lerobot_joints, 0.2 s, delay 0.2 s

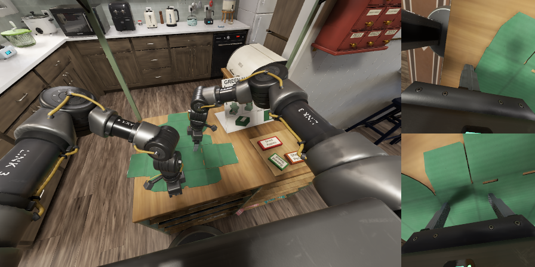R joints 92 8 -117 77 -56 9 74, 590 -70 856, 1 14 -99, -100 5 0, 90. L joints 90 2 -115 117 -65 -2 118, 345 48 854, -18 1 -98, 98 11 -17, 0. Torso joints 755. Base. Head -11 49. Camera 147 -15 1450, 64 -13 -76, -20 -98 0
{"right_j1.pos": 91.9, "right_j2.pos": 8.4, "right_j3.pos": -116.9, "right_j4.pos": 77.4, "right_j5.pos": -56.3, "right_j6.pos": 8.9, "right_j7.pos": 74.2, "right_grip.pos": 82, "left_j1.pos": 90.4, "left_j2.pos": 2.2, "left_j3.pos": -114.8, "left_j4.pos": 116.8, "left_j5.pos": -64.6, "left_j6.pos": -1.6, "left_j7.pos": 118.3, "left_grip.pos": 0, "t1.pos": 755.4, "forward.pos": 0.0, "left.pos": 0.0, "turn_left.pos": 0.0, "pan.pos": -11.4, "tilt.pos": 48.7}

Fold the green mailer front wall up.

{"right_j1.pos": 91.2, "right_j2.pos": 8.2, "right_j3.pos": -117.4, "right_j4.pos": 76.7, "right_j5.pos": -55.7, "right_j6.pos": 8.8, "right_j7.pos": 73.6, "right_grip.pos": 82, "left_j1.pos": 90.5, "left_j2.pos": 4.6, "left_j3.pos": -114.7, "left_j4.pos": 116.2, "left_j5.pos": -62.9, "left_j6.pos": -1.7, "left_j7.pos": 115.3, "left_grip.pos": 0, "t1.pos": 753.4, "forward.pos": -0.1, "left.pos": 0.0, "turn_left.pos": 0.0, "pan.pos": -11.3, "tilt.pos": 48.6}
